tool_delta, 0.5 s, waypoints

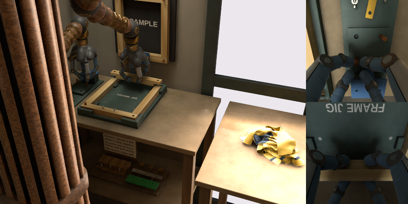R -97 829 1603, 5 98 18, -38 -14 91, 50, tips 0 -35 178, 34 -1 178, -1 35 178, -34 1 177. L -356 824 1604, 0 100 0, -93 0 -37, 24, tips 0 22 179, 22 0 179, 0 -22 179, -22 0 179. Base. Camera 895, -1 52 85, 100 1 0

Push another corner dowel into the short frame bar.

R498498503500500500485t500505498i494504498m505496498r505496498 L500499523500500500488t500494500i493500500m500507500r505500500 B500500500
